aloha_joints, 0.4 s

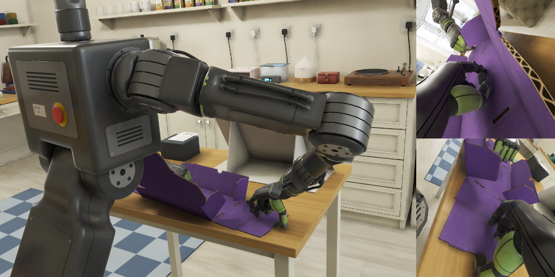R joints 59 66 -100 101 123 -32 -83, 354 -221 801, 3 12 -99, 11 99 12, 32, tips 15 13 108, 16 78 108, 6 43 74, -10 40 66, -22 39 59. L joints 32 51 -74 104 105 -25 -90, 349 74 794, 28 -35 -90, 13 94 -32, 0, tips 33 -78 95, 29 -109 122, 5 -40 64, -10 -38 59, -22 -37 54. Torso joints 474. Base. Camera -434 -757 1335, 71 64 -29, 65 -75 -8
[0.559, 0.895, -1.295, 1.820, 1.839, -0.430, -1.567, 0.00, 0.033, -0.078, 0.095, 0.029, -0.109, 0.122, 0.005, -0.040, 0.064, -0.010, -0.038, 0.059, -0.022, -0.037, 0.054, 1.035, 1.143, -1.749, 1.760, 2.151, -0.557, -1.456, 0.34, 0.015, 0.013, 0.108, 0.016, 0.078, 0.108, 0.006, 0.043, 0.074, -0.010, 0.040, 0.066, -0.022, 0.039, 0.059, 0.474, 0.000, 0.000, 0.000]

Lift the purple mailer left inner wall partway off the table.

[0.580, 0.893, -1.328, 1.816, 1.783, -0.421, -1.519, 0.00, 0.033, -0.079, 0.095, 0.030, -0.097, 0.125, 0.005, -0.040, 0.064, -0.010, -0.038, 0.059, -0.022, -0.038, 0.055, 1.050, 1.151, -1.748, 1.782, 2.139, -0.563, -1.429, 0.30, 0.016, 0.017, 0.107, 0.016, 0.078, 0.108, 0.006, 0.043, 0.075, -0.010, 0.040, 0.066, -0.022, 0.039, 0.060, 0.474, 0.000, 0.000, 0.000]
